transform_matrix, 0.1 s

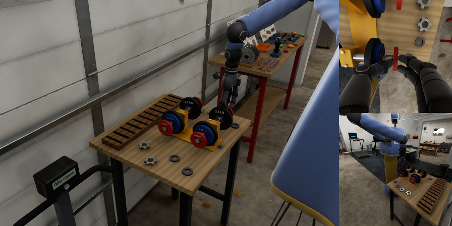R 603 -283 146, 1 0 -100, 18 -98 0, 10, tips 0 -17 176, 15 16 178, -15 15 178. Base. Camera -74 807 831, 61 -62 -50, -71 -70 1
matrix: 0.983 0.183 0.005 0.603 0.183 -0.983 -0.003 -0.283 0.005 0.004 -1.000 0.146; gripper: 0.010; thumb: 0.000 -0.017 0.176; index: 0.015 0.016 0.178; middle: -0.015 0.015 0.178
base: 0.000 0.000 0.000

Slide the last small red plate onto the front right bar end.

matrix: 0.983 0.182 0.004 0.603 0.182 -0.983 -0.002 -0.283 0.004 0.002 -1.000 0.146; gripper: 0.016; thumb: 0.000 -0.020 0.176; index: 0.015 0.020 0.178; middle: -0.015 0.019 0.178
